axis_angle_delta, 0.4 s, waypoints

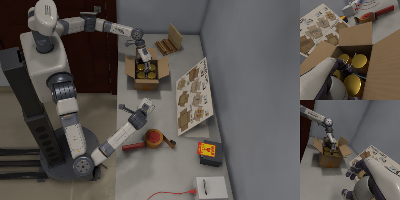R 448 -284 222, 10 41 -91, 78 53 33, 31, tips 15 24 124, 24 70 126, 6 69 125, -10 41 66, -21 39 59. L 602 90 95, -15 -4 -99, -34 94 1, 64, tips 15 -6 124, 24 -85 125, 6 -86 125, -10 -41 61, -22 -39 56. Base. Camera 53 -1085 1550, 28 51 -81, 92 -39 7

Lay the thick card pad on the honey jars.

right position: 0.0 0.0 0.0; thumb: 0.0 0.0 0.0; index: 0.1 0.0 0.0; middle: 0.0 0.0 0.0; ring: 0.0 0.0 -0.1; little: 0.0 0.0 0.0
left position: 0.0 0.0 9.0; gripper: 6.1; thumb: 0.0 -0.2 0.0; middle: 0.0 0.0 0.0; ring: 0.0 0.0 0.4; little: 0.1 0.0 0.3
base: 0.0 0.0 0.0
